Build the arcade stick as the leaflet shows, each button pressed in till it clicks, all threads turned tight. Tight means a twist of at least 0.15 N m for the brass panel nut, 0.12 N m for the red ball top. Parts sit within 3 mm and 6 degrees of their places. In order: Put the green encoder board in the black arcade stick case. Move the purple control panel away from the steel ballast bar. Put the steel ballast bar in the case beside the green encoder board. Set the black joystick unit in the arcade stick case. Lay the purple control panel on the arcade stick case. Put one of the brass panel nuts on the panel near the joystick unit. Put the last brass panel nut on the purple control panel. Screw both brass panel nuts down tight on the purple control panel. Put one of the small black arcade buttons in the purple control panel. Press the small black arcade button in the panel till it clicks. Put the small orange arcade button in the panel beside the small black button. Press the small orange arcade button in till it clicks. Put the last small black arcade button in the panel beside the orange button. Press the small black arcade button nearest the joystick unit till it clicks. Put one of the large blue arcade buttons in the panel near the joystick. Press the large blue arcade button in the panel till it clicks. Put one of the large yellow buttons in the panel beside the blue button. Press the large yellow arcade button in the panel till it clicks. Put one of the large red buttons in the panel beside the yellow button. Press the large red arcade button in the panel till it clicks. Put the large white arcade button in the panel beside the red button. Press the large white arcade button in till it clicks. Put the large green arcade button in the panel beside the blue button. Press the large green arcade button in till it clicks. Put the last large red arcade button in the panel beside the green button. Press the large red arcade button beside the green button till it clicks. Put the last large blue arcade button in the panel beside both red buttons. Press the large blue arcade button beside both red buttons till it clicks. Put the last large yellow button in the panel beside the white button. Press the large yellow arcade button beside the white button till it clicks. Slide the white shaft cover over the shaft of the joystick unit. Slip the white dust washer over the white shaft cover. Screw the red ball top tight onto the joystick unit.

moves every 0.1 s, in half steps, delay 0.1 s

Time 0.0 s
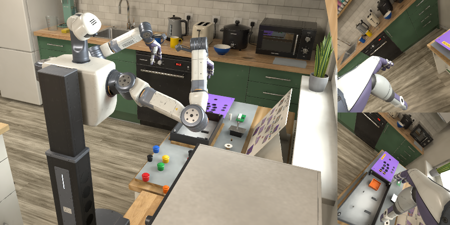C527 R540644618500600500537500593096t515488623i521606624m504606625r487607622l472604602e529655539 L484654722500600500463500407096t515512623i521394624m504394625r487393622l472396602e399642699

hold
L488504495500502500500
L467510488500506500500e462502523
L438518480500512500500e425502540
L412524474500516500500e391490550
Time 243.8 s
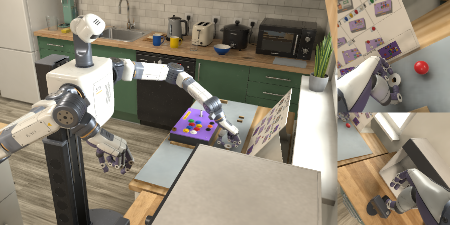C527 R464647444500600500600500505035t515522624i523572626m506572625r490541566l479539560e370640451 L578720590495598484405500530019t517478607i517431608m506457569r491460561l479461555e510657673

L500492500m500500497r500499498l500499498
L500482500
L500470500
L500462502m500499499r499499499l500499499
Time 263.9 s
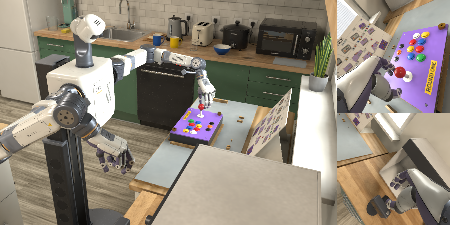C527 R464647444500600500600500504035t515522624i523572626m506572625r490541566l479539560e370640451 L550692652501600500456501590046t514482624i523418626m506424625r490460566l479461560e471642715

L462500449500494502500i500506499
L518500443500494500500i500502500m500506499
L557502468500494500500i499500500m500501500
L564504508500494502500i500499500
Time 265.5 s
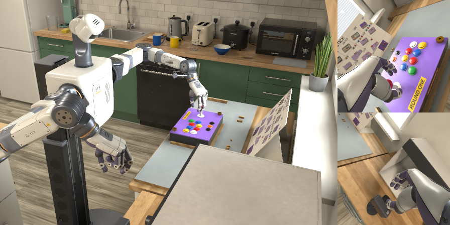C527 R463647443500600500600500505035t515522624i523572626m506572625r490541566l479539560e370639451 L541692642501600500444501583044t515482624i524424625m506423625r490460566l479461560e469641716

L561502540500494500500
L555500546500494498500
L528502559500494498500t492494500
L490504566t495493500
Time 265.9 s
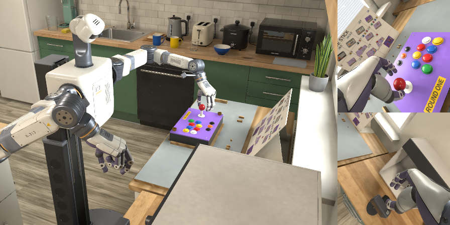C527 R463647444500600500600500505035t515522624i523572626m506572625r490541566l479539560e370640451 L554692646500600500439500580048t517487624i524424625m506424625r490460566l479461560e475643713

L453500531500494498500t499498500
L433496478500494498500t501500500
L424498444500494500500
L428502438500496502500
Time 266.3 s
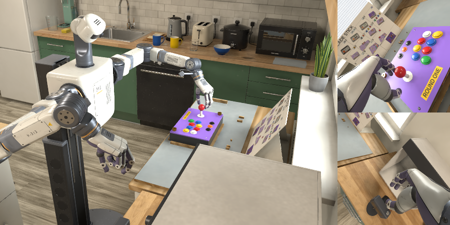C527 R464647444500600500600500504035t515522624i523572626m506572625r490541566l479539560e370640451 L549692652501600500436501577046t514482624i522417626m506424625r490460566l479461560e467641717

L474502443500496502500i500507499
L530500449500496500500i500502500m500506499
L561502482500494502500m500502499
L561504524500494502500i500499500
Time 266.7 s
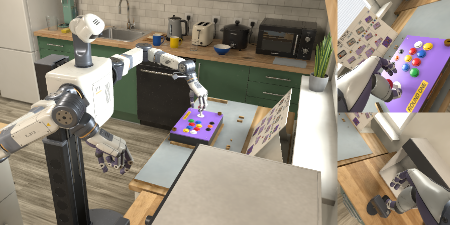C527 R463647444500600500600500504035t515522624i523572626m506572625r490541566l479539560e370640451 L543692641501600500434501575043t514482624i524425625m506424625r490460566l479461560e469642716

L555500546500494500500m500499500
L552498552500494498500
L522498563500494498500t493494499
L482504567500494500500t496494499
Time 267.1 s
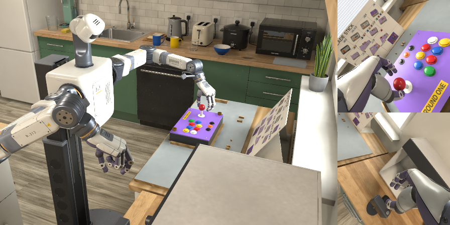C527 R463647443500600500600500505035t515522624i523572626m506572625r490541566l479539560e370640451 L552693645500600500431500572050t519489625i524424625m506424625r490460566l479461560e473643714

L449502526t500499500
L441498474500496498500
L461496457
L479500471
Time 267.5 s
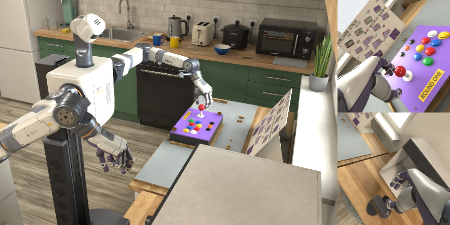C527 R464647444500600499600500504035t515522624i523572626m506572625r490541566l479539560e370640451 L548693653501600500428501569047t514483624i522418625m506423625r490460566l479461560e465641717

L492500492500500502500i501509500m500502500
Li500508500
Lm500504500
Li500508499m500505499
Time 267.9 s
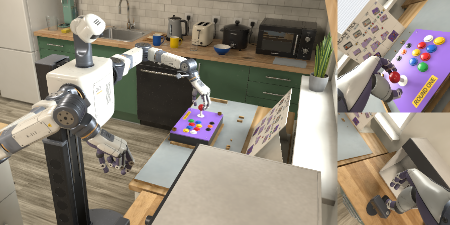C527 R464647443500600500600500504035t515522624i523572626m506572625r490541566l479539560e370640451 L546693648501600500427500569048t515483624i524420626m506420626r490460566l479461560e465641717

Lm501506499
L478502487500498500500i499509499m501507499
L453502465500496500500
L470502449500496502500i499507499m500508498
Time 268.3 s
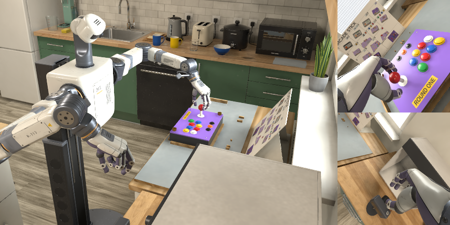C527 R464647443500600500600500504035t515522624i523572626m506572625r490541566l479539560e370640451 L546693648501600500427501568046t515483624i524423625m507420626r490460566l479461560e465641717

L522500447500494502500i500499500m500510498
L561498476500494500500i500495500m499502499
L561502520500494500500i500495501m500497501
L552502550500494500500m500496501
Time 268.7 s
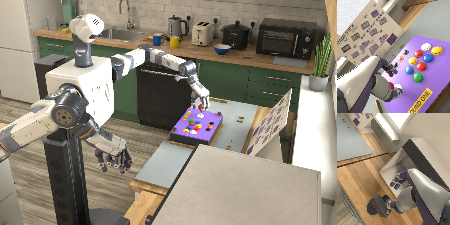C527 R463647443500600500600500504035t515522624i523572626m506572625r490541566l479539560e370640451 L546693639500600500425500566040t515483624i524427625m507428624r490460566l479461560e471643715

L546500557500494498500m500497501
L526500563500494498500t493495500
L486502568500496500500t495493500
L453502533500494500500t499498500
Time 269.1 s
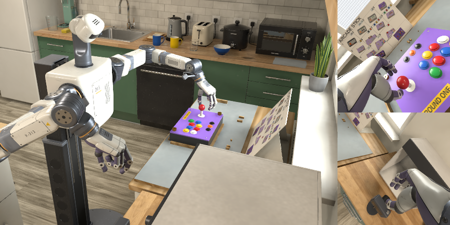C527 R463647444500600500600500504035t515522624i523572626m506572625r490541566l479539560e370640451 L555693649500600500422500563045t515484624i524424626m506424625r490460566l479461560e471643715

L441498478t501500500
L440498434500494500500
L438500420500496502500
L472502431502496502500i501509499
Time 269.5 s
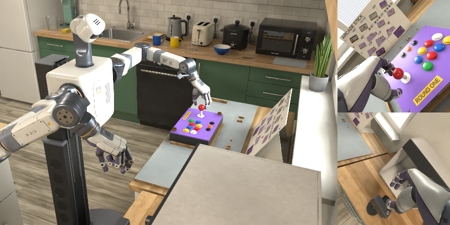C527 R463647444500600499600500504035t515522624i523572626m506572625r490541566l479539560e370640451 L546693649501600500420501559048t515482625i523416626m506422626r490460566l479461560e464640718

L526500445500496500500i500503500m501508499
L562500484500494500500i500500499m500502499
L557502526500494502500i500499500
L544502555500494500500m500499500
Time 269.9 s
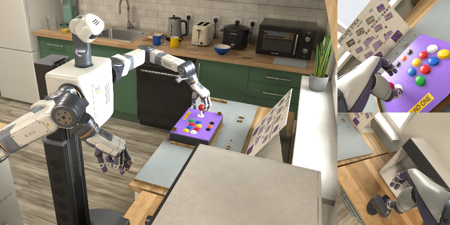C527 R463647443500600500600500504035t515522624i523572626m506572625r490541566l479539560e370640451 L547693639501600500418500557043t515483625i524425625m506424625r490460566l479461560e472643714

L542498561500494498500
L518498567500494498500t491497499
L480502575500494500500
L451506532500496500500t495496499
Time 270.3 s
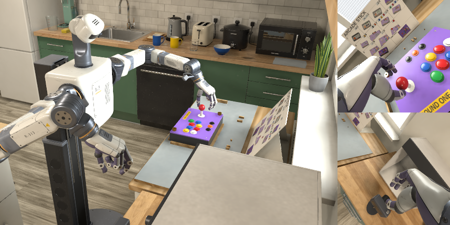C527 R463647443500600500600500504035t515522624i523572626m506572625r490541566l479539560e370640451 L554692649500600500415500553047t518486625i524424625m506424625r490460566l479461560e470643715

L447500474500494500500t499499500
L472496441t501500500
L498498448
L509498466i503507500
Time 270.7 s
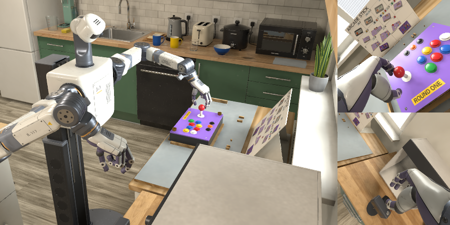C527 R464646444500600499600500505035t515522624i523572626m506572625r490541566l479539560e370640451 L547693651500600500413500549047t514482624i521418626m506424625r490460566l479461560e464640718

hold
Li500501500
hold
Li500499500
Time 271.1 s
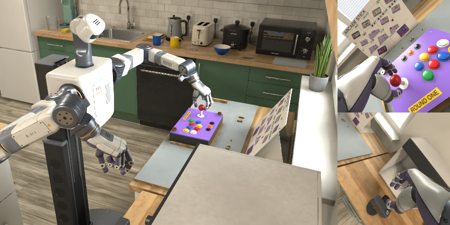C527 R463647443500600500600500504035t515522624i523572626m506572625r490541566l479539560e370639451 L548693646500600500413500550043t515482624i524424626m506423625r490460566l479461560e468642716

hold
L500500498t500498501i500503500m500502500
Lt500489501i500512500m500512500
L498502500t500489500i500512500m500512500
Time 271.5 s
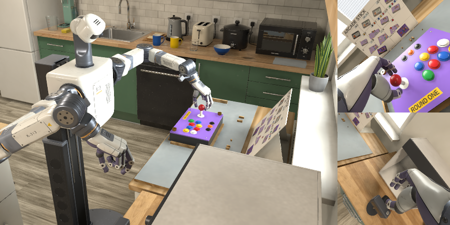C527 R464647443500600500600500504035t515522624i523572626m506572625r490541566l479539560e370640451 L548693646500600500413500550043t515482624i524424626m506424625r490460566l479461560e468642716

Lt500496499i500502499m500502499
Lt501493498i499503499m500502498r500499498l500499498
Lt501485495i499506497m500506496r500500497l500500497
Lt502482495i499509498m500509497
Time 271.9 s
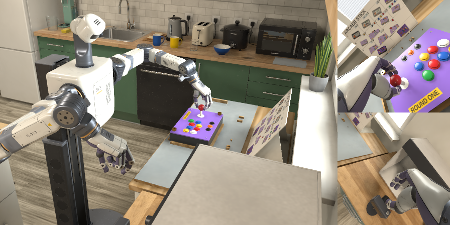C527 R464647443500600500600500504035t515522624i523572626m506572625r490541566l479539560e370640451 L548693646500600500413500550030t515475624i524431625m506429625r490460566l479461559e468642716

Lt502482495i499512497m499511497r500500497l501500497
Lr500500497
Ll501499498
Lt501482495r500500497l500500498
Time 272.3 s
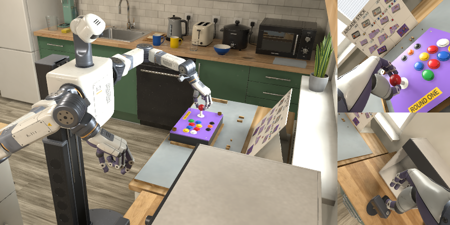C527 R464647443500600500600500504035t515522624i523572626m506572625r490541566l479539560e370640451 L548693646500600500413500550027t515473624i524432625m506430625r491460562l479461555e468642716

hold
L500500500500508498500r499500497l500500498
L500500500500532498500
L498500500500556500500
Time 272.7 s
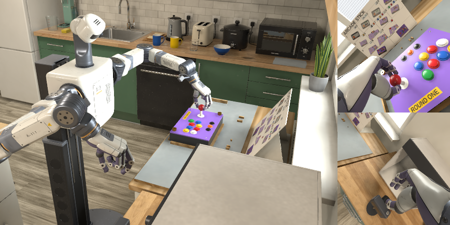C527 R464647443500600500600500505035t515522624i523572626m506572625r490541566l479539560e370640451 L548693646500600500415500553027t516473624i524432625m505431625r490460558l479460553e468642716

L500500500500570500500r500499499l500499499
L498500500500574500500
L498500500500576500500t496482495m501508497l500499499
L498500498500576500500r500499499l500499499e539508483
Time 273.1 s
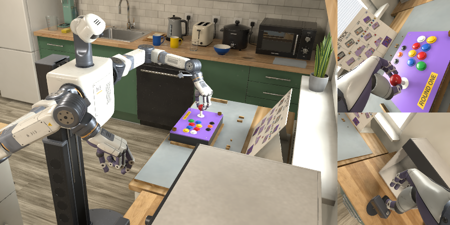C527 R464647444500600500600500505035t515522624i523572626m506572625r490541566l479539560e370640451 L548693647500600500446500584026t519473624i524431625m505432625r490459557l478459552e470643715

L500500500500576500500
L500500500500566500500t492483495m501509497r500498499
L500502500500544500500
Lt490483495i499506499m501510497
